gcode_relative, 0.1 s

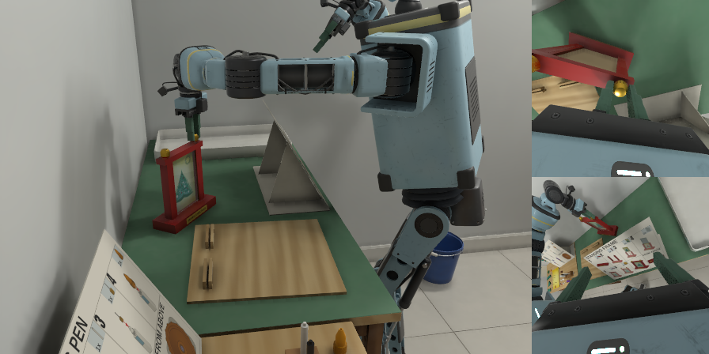R 375 -210 465, 39 63 -68, 48 -76 -43, 110. L 585 271 237, 0 0 -100, 10 -100 0, 25. Base. Camera -233 1371 652, 43 -82 -38, -89 -46 -1

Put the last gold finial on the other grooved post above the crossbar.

T2 G91 G1 X-0.1 Y0.9 Z-0.2 A-0.5 B-0.1 C-7.4 S34.5
